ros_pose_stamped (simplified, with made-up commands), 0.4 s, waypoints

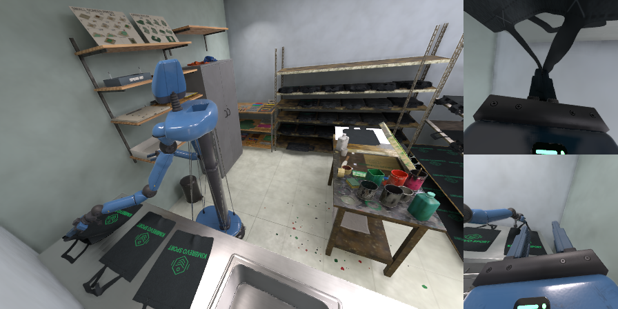R 436 -59 395, 55 80 24, 71 -60 37, 46. L 733 581 261, 80 43 -41, -47 88 0, 2. Base. Camera -442 1193 1116, 9 -85 -52, -99 -3 -13
right_pose: {position: {x: 0.4355, y: -0.0592, z: 0.3952}, orientation: {x: -0.478, y: -0.387, z: -0.755, w: 0.226}}
right_gripper: {position: 0.0460}
left_pose: {position: {x: 0.7328, y: 0.5807, z: 0.2614}, orientation: {x: -0.206, y: 0.815, z: 0.131, w: 0.525}}
left_gripper: {position: 0.0019}
base: {forward: 0.0000, left: 0.0000, turn_left: 0.000}

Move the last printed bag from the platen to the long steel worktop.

right_pose: {position: {x: 0.4355, y: -0.0591, z: 0.3952}, orientation: {x: -0.478, y: -0.387, z: -0.755, w: 0.227}}
left_pose: {position: {x: 0.7482, y: 0.6108, z: 0.2099}, orientation: {x: -0.257, y: 0.824, z: 0.150, w: 0.483}}
left_gripper: {position: 0.0000}
base: {forward: -0.0001, left: 0.0000, turn_left: 0.000}
